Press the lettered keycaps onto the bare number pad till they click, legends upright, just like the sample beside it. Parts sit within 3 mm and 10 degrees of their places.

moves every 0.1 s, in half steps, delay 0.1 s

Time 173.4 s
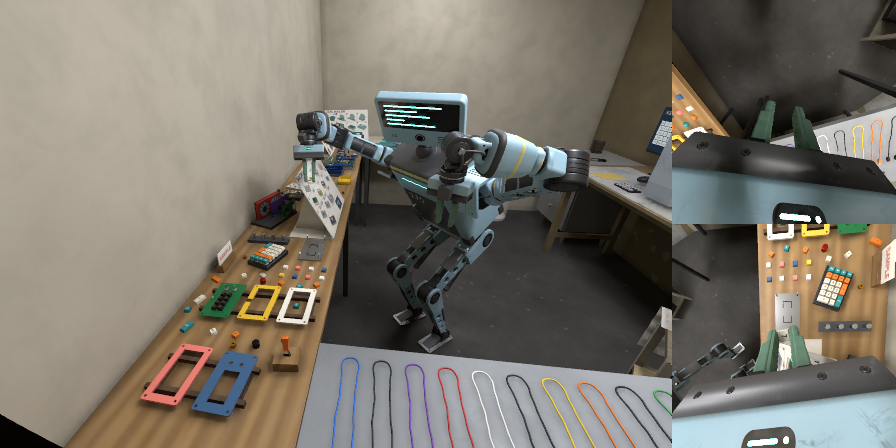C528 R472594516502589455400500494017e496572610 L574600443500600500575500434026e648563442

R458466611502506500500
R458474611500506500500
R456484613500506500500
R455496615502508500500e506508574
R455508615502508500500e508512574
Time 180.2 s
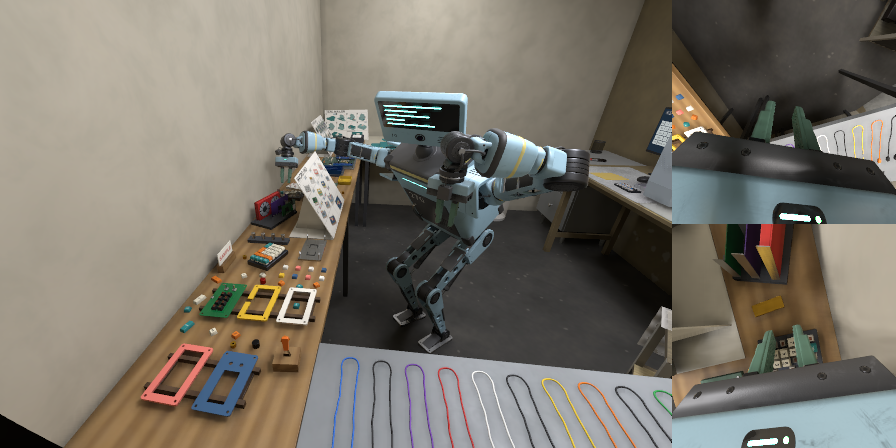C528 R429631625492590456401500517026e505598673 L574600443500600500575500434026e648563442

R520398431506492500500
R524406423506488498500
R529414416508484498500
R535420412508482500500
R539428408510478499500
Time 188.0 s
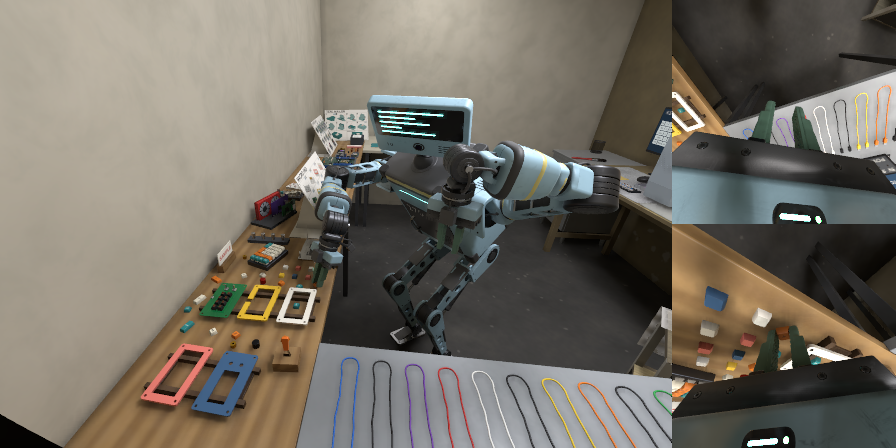C528 R479658447471593478561500421017e495600536 L564600408500600500576500435026e639563408

R498416504
R493420510500502498500
R481418525502506498500
R470408544502508498500
R463406560502510498500
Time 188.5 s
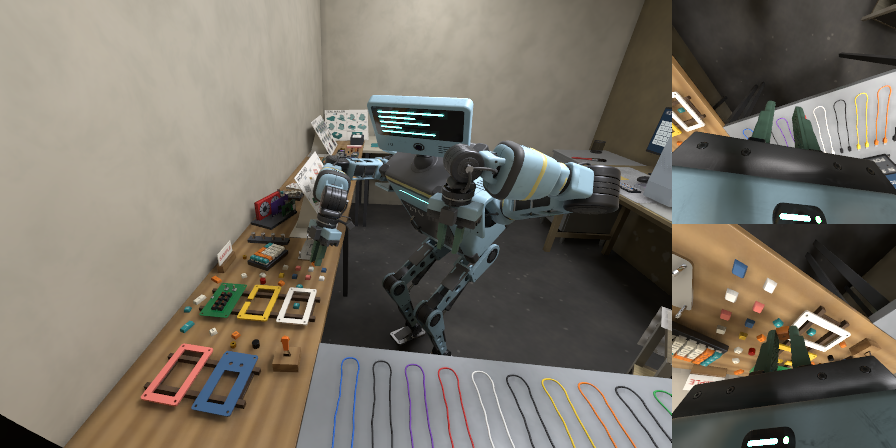C528 R477637450472593479559500420017e495589539 L564600408500600500576500435026e639563408

R458412573502512498500
R457424581502514498500
R455430589502514498500
R455438593502514498500e482466573
R456442597502514498500e486466575
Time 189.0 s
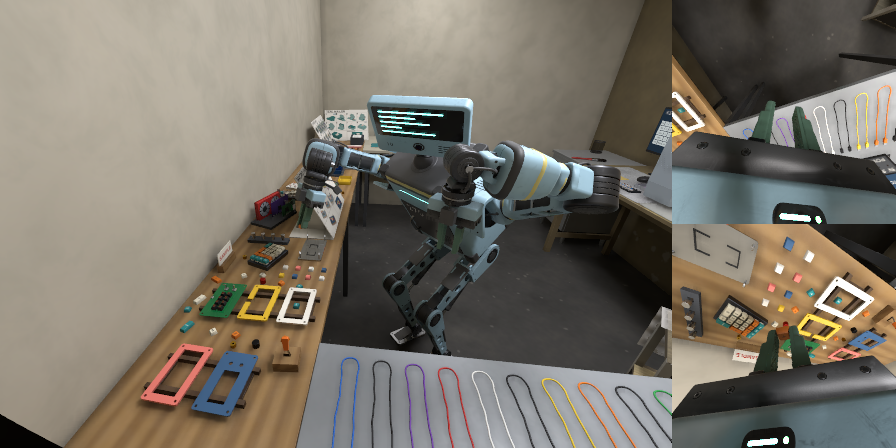C528 R466613471471594483550500413017e489577556 L564600408500600500576500435026e639563408

R456448601502514498500
R456454603502514498500
R456460605502514498500
R458464607502514498500
R460468610502514498500
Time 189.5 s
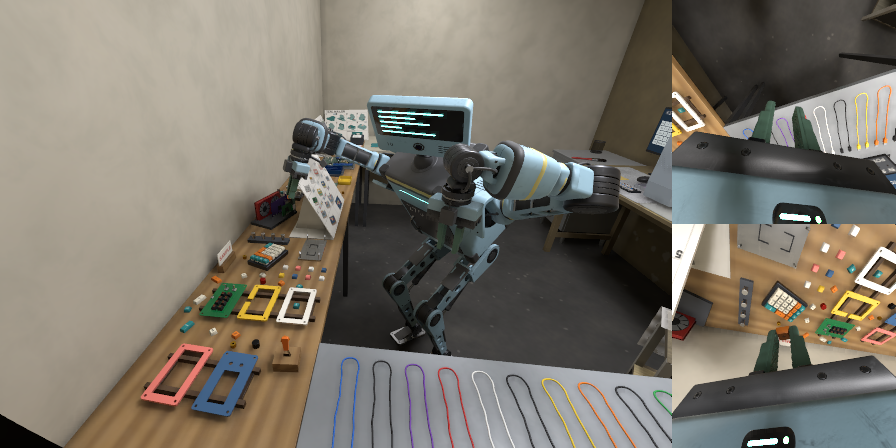C528 R454599499471595488538500407017e486571578 L564600408500600500576500435026e639563408

R460470612502514498500
R462474612502514498500
R465480614500514500500e509500580
R465482614500514500500e513502579
R467484616502512500500e512508571
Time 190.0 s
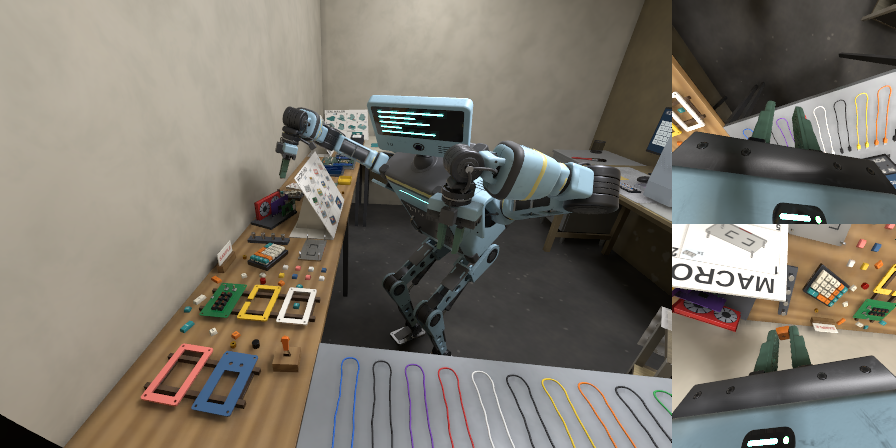C528 R443592530470595492525500403017e486571600 L564600408500600500576500435026e639563408

R467488616502514500500e514512567
R469492616500514500500e516516567
R471494618500514502500e518516565
R473498618502514502500e520518561
R475502618502512500500e521520557
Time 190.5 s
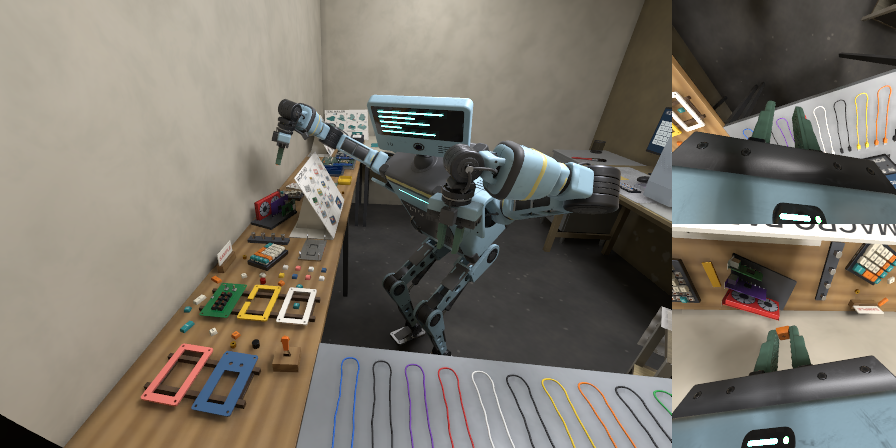C528 R434589563469595496513499401017e490575619 L564600408500600500576500435026e639563408

R475504620500512500500e519526553
R477508620500514502500e519534551
R481514619500514502500
R483520617502512502500
R485524617502512504500e523538545
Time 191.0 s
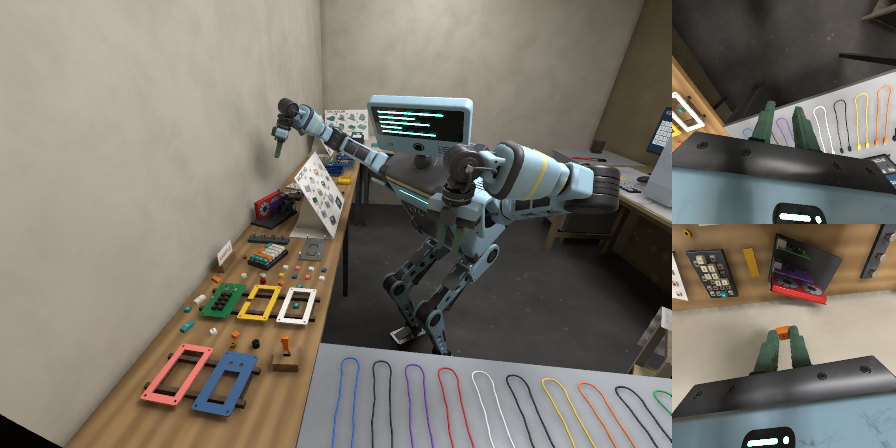C528 R428591596468595499500499400017e496582634 L564600408500600500576500435026e639563408

R489532615500512504500e521542543
R493542615500512502500e529544544
R494554609502512502500
R498566600502510502500
R501578588500508504500
